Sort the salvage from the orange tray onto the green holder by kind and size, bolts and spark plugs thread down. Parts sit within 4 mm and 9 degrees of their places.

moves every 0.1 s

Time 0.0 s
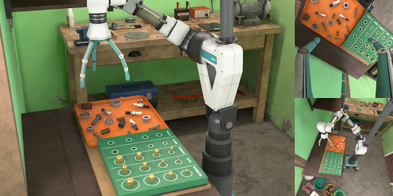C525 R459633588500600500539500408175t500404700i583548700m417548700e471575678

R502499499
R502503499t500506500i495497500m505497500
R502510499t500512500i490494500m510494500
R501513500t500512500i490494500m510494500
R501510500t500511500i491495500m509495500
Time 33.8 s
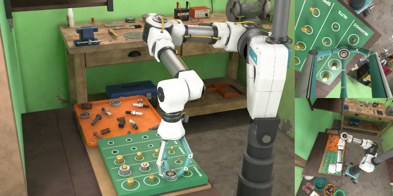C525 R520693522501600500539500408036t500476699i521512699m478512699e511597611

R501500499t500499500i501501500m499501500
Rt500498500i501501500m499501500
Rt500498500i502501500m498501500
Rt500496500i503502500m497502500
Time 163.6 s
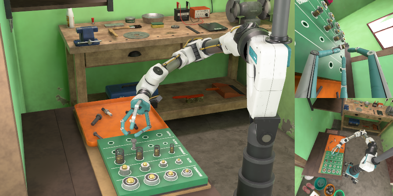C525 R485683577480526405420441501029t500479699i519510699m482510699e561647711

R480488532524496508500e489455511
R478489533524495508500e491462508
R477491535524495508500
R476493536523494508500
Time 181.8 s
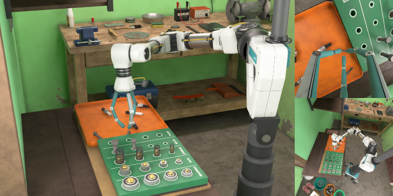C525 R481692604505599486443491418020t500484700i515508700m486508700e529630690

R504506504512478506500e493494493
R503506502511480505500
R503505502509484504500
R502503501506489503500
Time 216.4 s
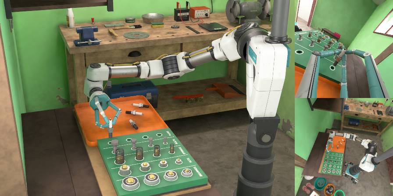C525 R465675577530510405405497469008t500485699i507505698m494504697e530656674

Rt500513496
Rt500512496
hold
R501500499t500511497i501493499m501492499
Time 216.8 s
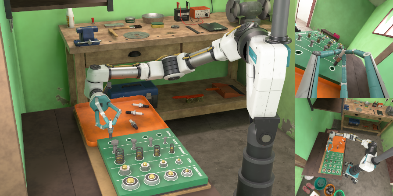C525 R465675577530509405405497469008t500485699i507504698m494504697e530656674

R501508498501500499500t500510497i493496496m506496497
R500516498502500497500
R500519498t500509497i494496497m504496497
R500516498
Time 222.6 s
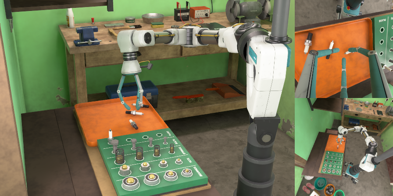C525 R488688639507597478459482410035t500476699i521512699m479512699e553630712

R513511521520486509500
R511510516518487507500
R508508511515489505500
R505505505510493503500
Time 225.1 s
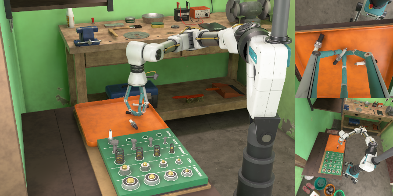C525 R491700646500600500472500404007t500486698i505506696m494505696e554633712

R501494499t500515495i491490496m512490495
R501489499t500516495
R500481499m511490495
R500477499i492489496m510489494
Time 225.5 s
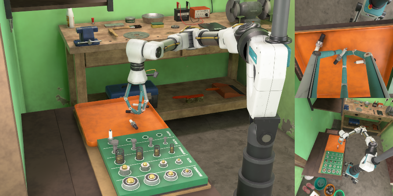C525 R490697646500600500472500404006t500487698i505506696m495506697e554632712

R501480499
hold
hold
Rt500515495i493489496m510488495
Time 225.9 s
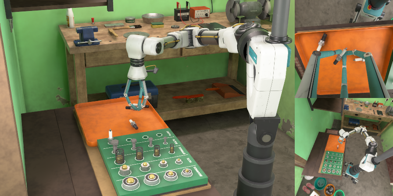C525 R491693646500600500472500404006t500486698i505506697m495505697e553631712

hold
hold
R500496497497502498500i493488496m509487494
R499493494493504496500
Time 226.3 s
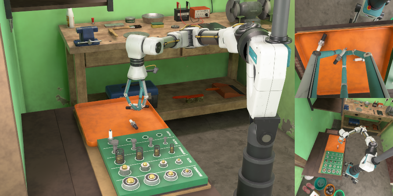C525 R491693646501600499471499404006t500486698i505505697m495504697e553631712

R497489489488507493500e501495502
R496485484484509491500e499494501
R495483478482511488500i495489496m508487494
R494482473481511487500
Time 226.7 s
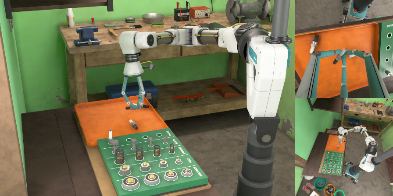C525 R490688640510598481461487409006t500486699i505505697m494504697e553629712

R494482469480511486500
R494483466480511486500
R494483464481511485500
R493484461481511484500i496489497m508487495
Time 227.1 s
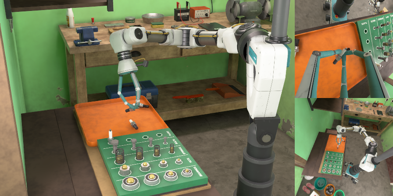C525 R488683628522589459447475419006t500485699i505505696m494504697e549631709

R493485459482510483500
R493486458482510483500
R493488458482509483500
R494489458483509482500t500517494i497489497m507487495
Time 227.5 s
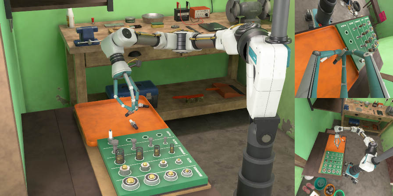C525 R486678613532573440434472431006t500485699i505505697m494504697e543634703

R494491458483508482500
R494493458483507481500e485516479
R494495459483507481500i498489498
R494497460483506480500
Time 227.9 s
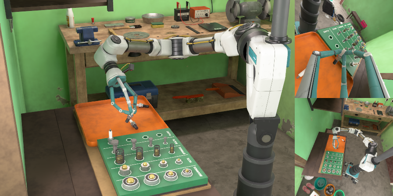C525 R485674599540553425423475441006t500485699i505505697m494504697e538639696

R494499462484506480500
R495501464484505479500
R496505468484505479500
R497508471484504479500i499489497m506486495
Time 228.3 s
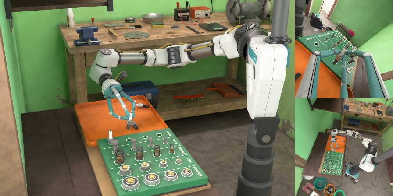C525 R483674588545528415415484449006t500485699i505505697m494504697e534647688

R498510477486503482500
R499509483489502485500
R500507490493501490500
Rt499518493i500488498m506487495
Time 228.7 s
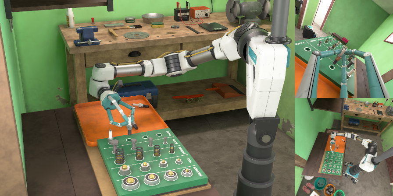C525 R482676582547510412412493453006t500485699i505505697m494504697e533655681

hold
hold
hold
R501508498501500502500
R500516498501500504500
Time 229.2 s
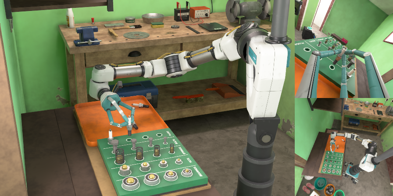C525 R482676582547510412412493453006t500485698i506504697m495503696e533655680

R501520498e498503494
R501517498
hold
R501504499
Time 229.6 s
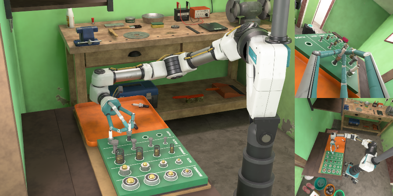C525 R482682582546511412412490453006t500485698i506504697m495503696e533656679

hold
hold
hold
R501501499
R501503499
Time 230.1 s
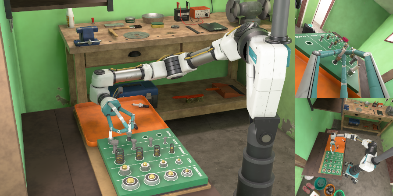C525 R482683582546512412412490453006t500485698i506504697m495503696e533656678

R501506499
R501507499t499519493m505488496
R501506499
hold
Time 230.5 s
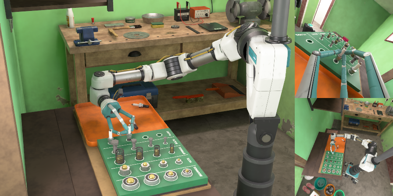C525 R482685582546512412412490453006t500485698i506504697m495503696e533657677

hold
hold
hold
Rt500509497i500494499m503494498
Rt500499500i500500501m500500501
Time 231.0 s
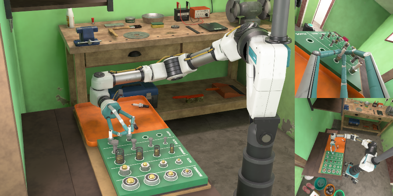C525 R482685582546512412412490453007t500484699i506505697m494504697e533658677

Ri501500500m499500500
Rt500499500i502501500m499501500
Rt500499500i503501500m498501500
Rt500498500i503501500m497501500
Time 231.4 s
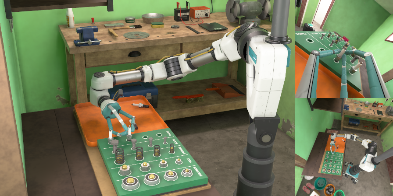C525 R482685582546512412412490453012t500482699i508506697m492505697e533658677

Rt500498500i503501500
Ri503501500m498501500
Ri506503501m495503501
Ri506503502m494504502
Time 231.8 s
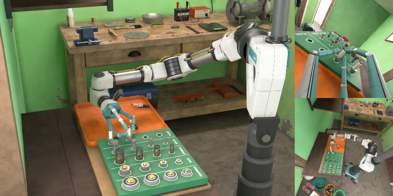C525 R482685582546512412412490453020t500480699i513508698m488507698e533658677

Ri505502502m494503502
Ri503501501m496502501
hold
hold
R498496505t500500501
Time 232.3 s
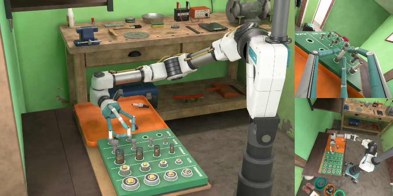C525 R482685582546512412412490453026t500480699i517510699m484510699e533657677

R495492511m498501501
R495491513503500498500
R498491511507501496500m499500500
R501491510513502492500i501500500
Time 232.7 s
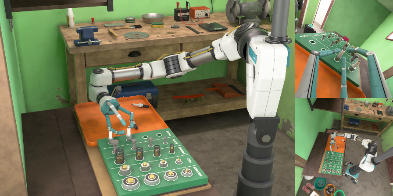C525 R480683586546514412412495453027t500480700i517510699m482510700e532656678

R502490511517503490500t500498500i502501500m499501500
R503490514520504488500t500496500i504502500m497502500
R503490516521505488500i503502500
R504491519522506488500e503474523
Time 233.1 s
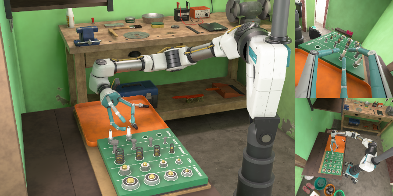C525 R481681591545527415411516458035t500476700i521512699m479512699e533650685

R504492521522507488500e504473523
R504493523521508488500
R504493523521508488500
R504494525521509488500
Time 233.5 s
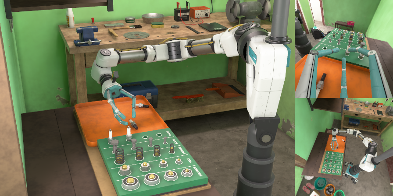C525 R482680599542540419411536472035t500476700i521512699m479512699e535641692

R504495526521509489500
R505495527520510489500
R505495528520511490500
R505496529520512490500
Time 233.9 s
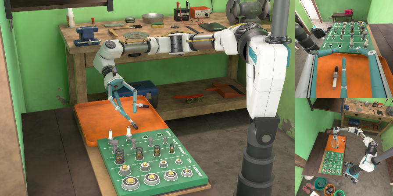C525 R482680608539553425414551492035t500476700i521512699m479512699e538635698

R505497529520512490500
R505498529520513490500
R505498530520513491500e511479515
R505499530519514492500
